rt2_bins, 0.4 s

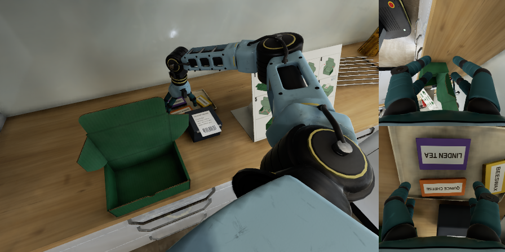R 529 -404 55, 5 -2 -100, -30 -95 1, 112, tips 19 -65 131, 19 66 131, -19 65 131, -19 -65 131. L 420 217 170, 21 -49 -85, 97 -2 25, 39, tips 18 28 131, 19 -27 131, -19 -27 131, -19 27 131. Base. Head -44 50. Camera 109 -54 568, 46 -45 -77, -69 -72 0

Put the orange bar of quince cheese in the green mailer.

0 128 128 107 128 128 128 0 128 128 128 128 128 128 128 129 128 128 128 128 128 128 128 128 128 128 166 128 128 128 128 128 128 128 128 128 128 128 128 128 128 128 128 128
